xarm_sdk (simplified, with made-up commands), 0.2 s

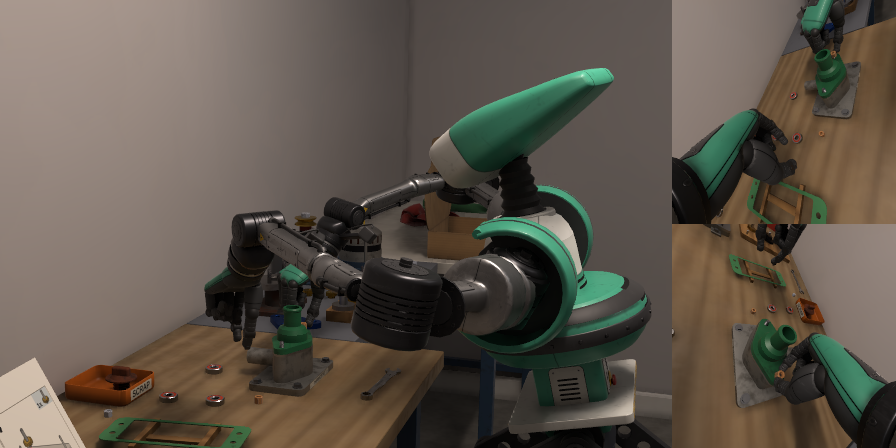R 486 -52 92, -1 1 -100, 60 80 0, 1, tips 15 35 123, 16 60 125, 6 44 71, -10 40 63, -21 39 58. L 493 215 137, 1 0 -100, -71 70 0, 15, tips 15 -26 124, 15 -68 126, 6 -44 74, -10 -40 66, -21 -39 59. Base. Camera -102 1554 575, 31 -94 -17, -95 -31 1
right.set_servo_cartesian([486.4, -51.9, 91.7, 179.9, -0.9, 143.2])
right.set_gripper_position(12)
right.move_thumb(15.2, 35.4, 123.3)
right.move_index(15.7, 60.0, 124.6)
right.move_middle(6.1, 43.6, 71.4)
right.move_ring(-9.9, 40.4, 63.3)
right.move_little(-21.3, 39.2, 57.5)
left.set_servo_cartesian([492.7, 215.5, 136.9, -179.7, 0.4, -134.6])
left.set_gripper_position(131)
left.move_thumb(15.1, -26.0, 124.1)
left.move_index(15.4, -67.9, 125.6)
left.move_middle(6.2, -43.6, 74.0)
left.move_ring(-10.2, -40.4, 65.8)
left.move_little(-21.2, -38.8, 59.4)
base.move(0.0, 0.0, 0.0)

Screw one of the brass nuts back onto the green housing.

right.set_servo_cartesian([486.7, -51.8, 91.3, 179.9, -1.0, 141.2])
right.set_gripper_position(5)
right.move_thumb(15.7, 44.1, 120.9)
right.move_index(17.7, 49.0, 120.6)
right.move_middle(6.6, 43.4, 68.7)
right.move_ring(-9.9, 40.4, 60.3)
right.move_little(-20.3, 40.2, 54.5)
left.set_servo_cartesian([492.8, 215.4, 136.9, -179.8, 0.4, -134.6])
left.set_gripper_position(129)
left.move_thumb(15.3, -25.9, 124.0)
left.move_index(15.3, -66.7, 125.0)
left.move_middle(6.0, -43.1, 74.2)
left.move_ring(-10.4, -40.5, 65.8)
left.move_little(-20.9, -39.0, 59.9)
